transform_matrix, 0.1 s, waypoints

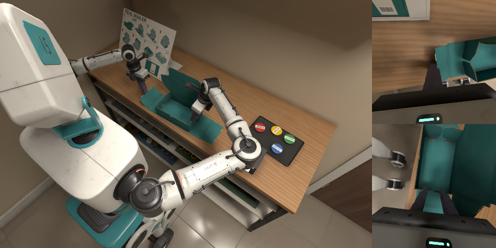R 506 -86 870, 0 26 -97, 100 3 1, 42. L 499 254 833, 1 -17 -99, 3 -99 17, 0. Base. Camera -5 -419 1701, 44 34 -83, 59 -81 -2
right matrix: -0.028 1.000 0.005 0.506 0.965 0.026 0.261 -0.086 0.260 0.012 -0.965 0.870; gripper: 0.042
left matrix: 0.999 0.029 0.013 0.499 0.031 -0.986 -0.166 0.254 0.008 0.166 -0.986 0.833; gripper: 0.000
base: 0.000 0.000 0.000

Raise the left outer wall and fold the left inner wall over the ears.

right matrix: -0.024 1.000 -0.009 0.503 0.966 0.025 0.259 -0.085 0.259 -0.002 -0.966 0.859; gripper: 0.041
left matrix: 1.000 0.026 0.007 0.498 0.027 -0.975 -0.222 0.240 0.001 0.222 -0.975 0.829
